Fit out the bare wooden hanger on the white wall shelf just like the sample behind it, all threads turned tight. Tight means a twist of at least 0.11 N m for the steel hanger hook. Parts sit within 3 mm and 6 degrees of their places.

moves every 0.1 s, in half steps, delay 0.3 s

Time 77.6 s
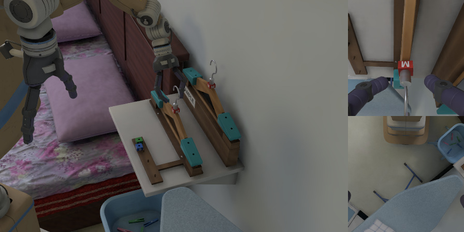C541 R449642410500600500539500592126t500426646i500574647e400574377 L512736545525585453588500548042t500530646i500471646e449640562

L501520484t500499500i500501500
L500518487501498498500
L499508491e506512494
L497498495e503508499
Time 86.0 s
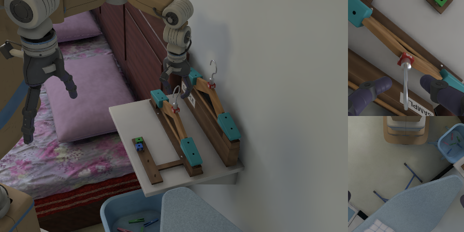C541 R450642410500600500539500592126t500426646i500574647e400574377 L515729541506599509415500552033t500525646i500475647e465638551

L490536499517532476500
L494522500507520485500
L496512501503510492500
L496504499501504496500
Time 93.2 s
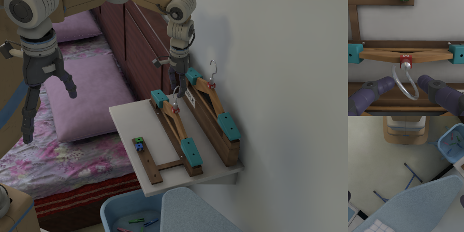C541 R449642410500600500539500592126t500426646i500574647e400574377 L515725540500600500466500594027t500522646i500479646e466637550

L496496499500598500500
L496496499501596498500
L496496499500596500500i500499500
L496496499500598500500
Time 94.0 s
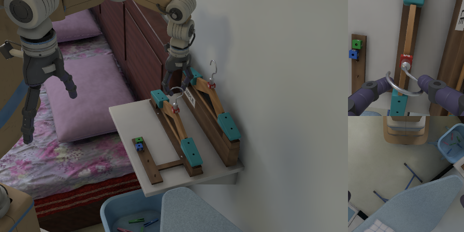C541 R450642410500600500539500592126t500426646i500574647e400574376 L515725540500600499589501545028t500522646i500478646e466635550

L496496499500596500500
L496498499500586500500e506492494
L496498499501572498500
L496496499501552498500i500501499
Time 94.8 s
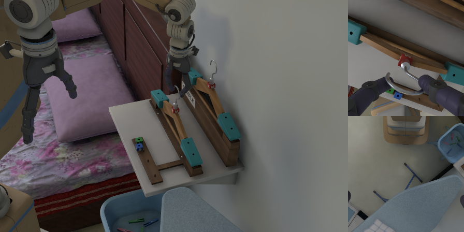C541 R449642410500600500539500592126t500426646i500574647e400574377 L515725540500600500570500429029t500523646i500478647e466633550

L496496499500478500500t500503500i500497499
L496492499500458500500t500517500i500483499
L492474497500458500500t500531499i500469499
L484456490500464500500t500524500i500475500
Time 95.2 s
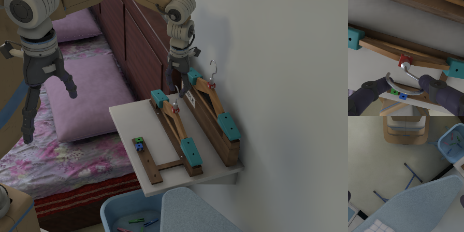C541 R450642410500600500539500592126t500426646i500574647e400574377 L515725540500600500565500424029t500523646i500478647e467633550

L463460466500468500500t500511499i500486500
L441476444500468500500i500497500
L428500431500470500500t500498500i500501500
L422516425499472502500
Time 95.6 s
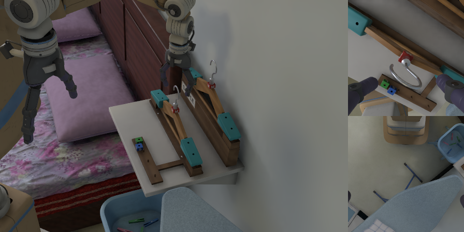C541 R450642410500600500539500592126t500426646i500574647e400574377 L514720540500600499584500446078t500548646i500454646e465632552

L422524425499484502500
L427524429499494502500
L441518442e511498491
L458512461
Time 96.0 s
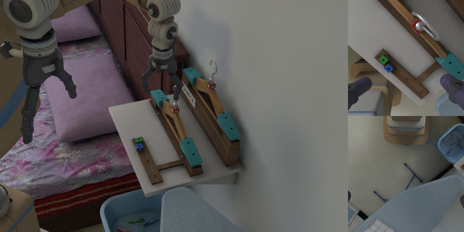C541 R449642410500600500539500592126t500426646i500574647e400574377 L500719526501600500594499467081t500549646i500452646e460633556

L477504480
L490500492
hold
hold
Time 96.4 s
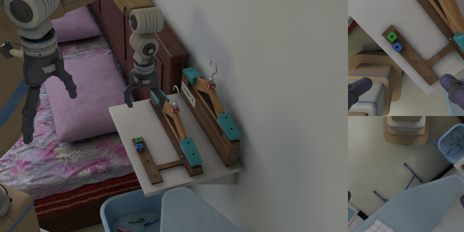C541 R450642410499600500539500592126t500426646i500574647e400573376 L489724514501600500595500469080t500548646i500452646e462634554

hold
hold
hold
hold
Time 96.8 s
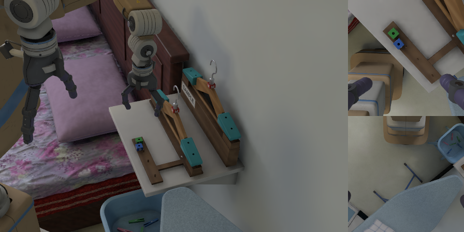C541 R449642410500600500539500592126t500426646i500574647e400573377 L488724513500600500595500469080t500548646i500452646e462634554

hold
hold
hold
hold
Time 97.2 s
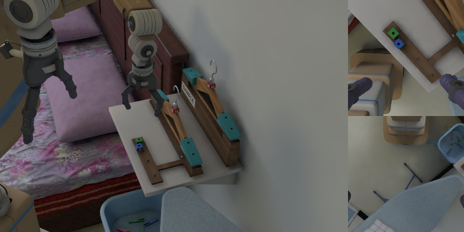C541 R449642410500600500539500592126t500426646i500574647e400573376 L488724513500600500595500469080t500548646i500452646e462634554

hold
hold
hold
hold
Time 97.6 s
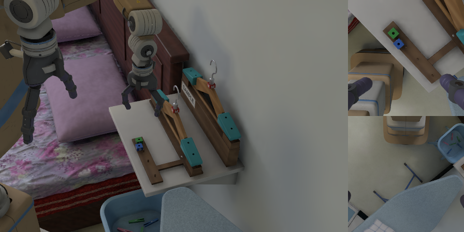C541 R450642410500600500539500592126t500426646i500574647e400573376 L488724513500600500595500469080t500548646i500452646e462634554

done
